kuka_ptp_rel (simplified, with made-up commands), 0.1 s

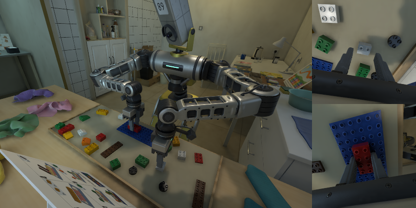R joints 70 30 -81 116 -106 96 -6, 354 -69 36, 0 0 -100, -100 0 0, 30. L joints 90 37 -97 94 -90 83 -25, 469 156 61, 0 0 -100, 99 14 0, 46. Torso joints 313. Base. Camera 802 303 493, -76 -43 -49, -51 86 5

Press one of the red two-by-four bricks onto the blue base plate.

R: PTP_REL {A1 -0.36, A2 -0.01, A3 -0.32, A4 -0.20, A5 -0.50, A6 -0.37, A7 -0.14}
R: GRIP(1.2)
